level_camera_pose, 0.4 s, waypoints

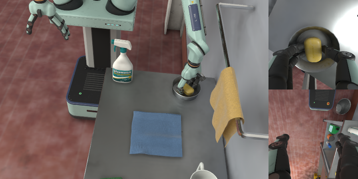R -366 885 1078, 0 100 0, 100 0 -9, 152, tips 0 -92 177, 15 90 178, -15 90 178. L 333 1126 967, 0 100 0, -76 0 -65, 49, tips 0 37 176, 15 -35 178, -15 -35 178. Camera 2033, 4 77 64, 100 -5 0
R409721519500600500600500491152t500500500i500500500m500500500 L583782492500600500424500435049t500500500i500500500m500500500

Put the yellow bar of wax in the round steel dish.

R408721519 L583781492500600500424500435048t500501500i500499500m500499500
